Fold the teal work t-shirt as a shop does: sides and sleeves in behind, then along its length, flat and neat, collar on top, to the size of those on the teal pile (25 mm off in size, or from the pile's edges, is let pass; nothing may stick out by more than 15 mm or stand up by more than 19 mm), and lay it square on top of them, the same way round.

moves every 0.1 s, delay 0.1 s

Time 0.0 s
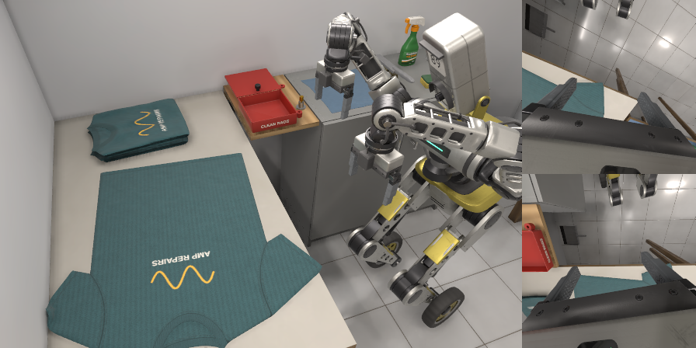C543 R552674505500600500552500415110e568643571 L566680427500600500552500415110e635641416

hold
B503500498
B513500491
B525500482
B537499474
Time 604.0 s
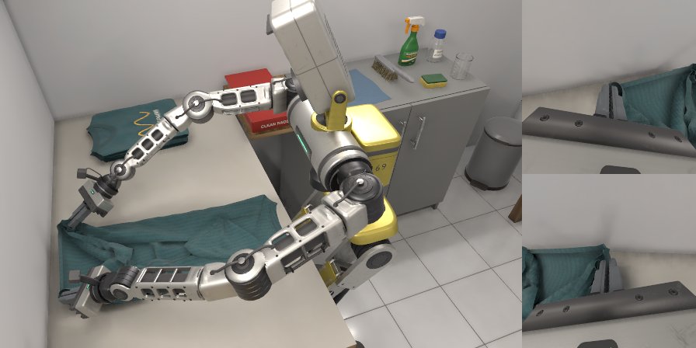C543 R361733443431549447439500580004e454675506 L377733384414549512513500599003e493686371

hold
hold
hold
hold
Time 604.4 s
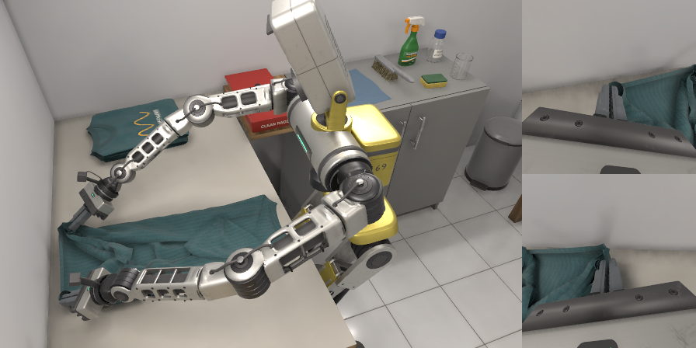C543 R361734443431550448440500580004e455675505 L376734384414550511512500599003e493687372

L502508500
L503514501499500500512
L502512500
L501505499500500500512
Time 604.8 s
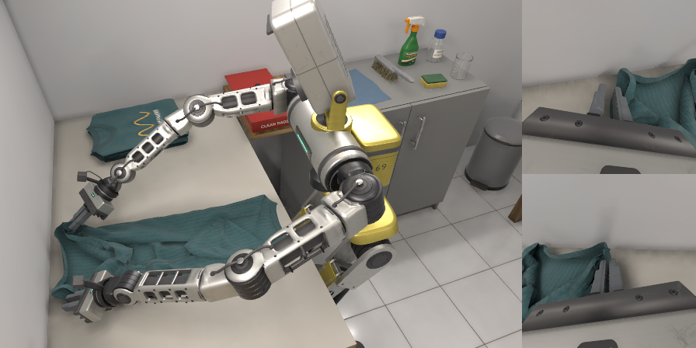C543 R361734443431550448440500580004e455675505 L377738384414550511512501599015e493689372

L503502497
L506500496
L507498498500500499500
L508494499500500498503
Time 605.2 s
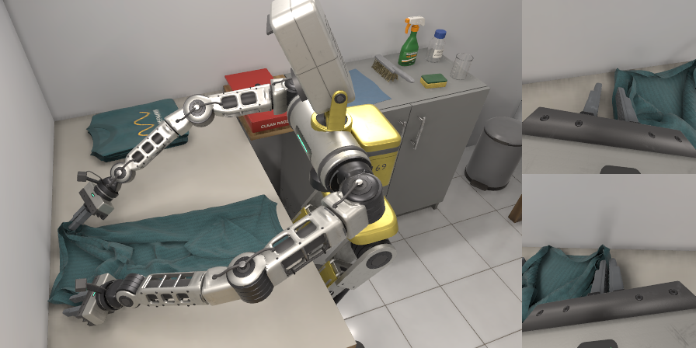C543 R361734443431550448440500580004e455675505 L379738383414550511512500599027e495688369

L513488498500500497500
L518481497500500496503
L521474498501500495500e515480474
L523469500501500493500
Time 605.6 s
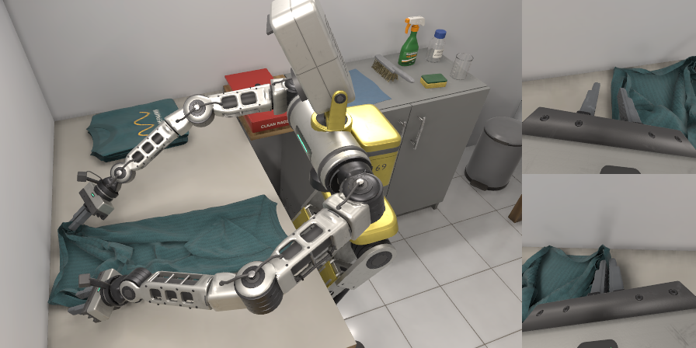C543 R361734443431550448440500580004e455675505 L387730382417555511512499599033e500683359

L524469502501500491500
L523469505502500490504
L523469509502501489500
L523470511502501488500
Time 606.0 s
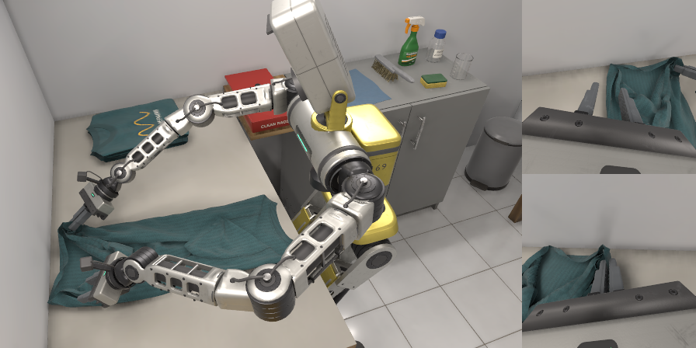C543 R361734443431550448440500580004e455675505 L397716383426566512512496599037e505672352

L522475512502501488500
L519481513502501489503
L513487511501501492500
L507492507501501495500
